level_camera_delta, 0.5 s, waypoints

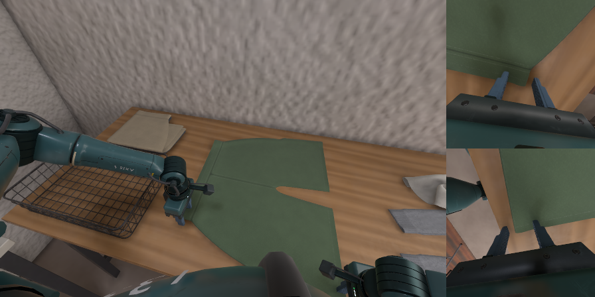R 285 578 83, 0 100 1, 25 -1 97, 50. L -123 580 315, 0 100 0, -24 0 -97, 50. Base. Head 14 43. Camera 1395, 0 68 73, 100 0 0

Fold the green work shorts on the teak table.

R500505499 L500503500500500500500 B500500500 E500501
